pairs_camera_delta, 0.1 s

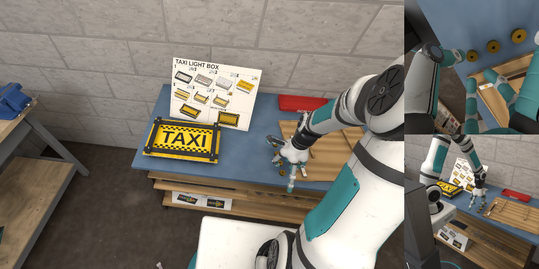R 340 121 807, -1 60 80, 99 -12 11, 38, tips 0 -27 147, 112 -36 129, 16 22 146, -16 21 146, -113 -36 129. Base. Head 8 53. Camera 796, 0 -60 -80

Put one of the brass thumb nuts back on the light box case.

position x=+12 y=+13 z=+9 rotation rx=-0.1 ry=+6.1 rz=+7.3 grip=+1 thumb thumb_x=+0 thumb_y=+0 thumb_z=+0 index index_x=+0 index_y=+0 index_z=+0 middle middle_x=+0 middle_y=+0 middle_z=+0 ring ring_x=+0 ring_y=+0 ring_z=+0 little little_x=+0 little_y=+0 little_z=+0 | base forward=+0 left=+0 turn_left=+0.0 | head pan=-0.1 tilt=+0.0
